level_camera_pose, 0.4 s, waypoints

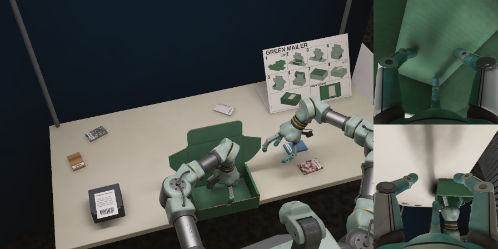R 294 1291 1136, -46 88 -7, -24 -20 -95, 81, tips 0 -48 147, 42 24 147, -42 25 146. L 93 1383 1013, 1 100 0, -96 1 28, 84, tips 0 51 147, 43 -25 147, -43 -25 147. Base. Camera 1409, -3 70 71, 100 4 0
R573823534454588493476480405081t500500500i500500500m500500500 L523846503501600500404501528084t500500500i500500500m500500500 B500500500

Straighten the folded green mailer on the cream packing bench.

R564822533454588493476480405081m499500500 L523851503501600500404501528122t500518499i517490499m483491499
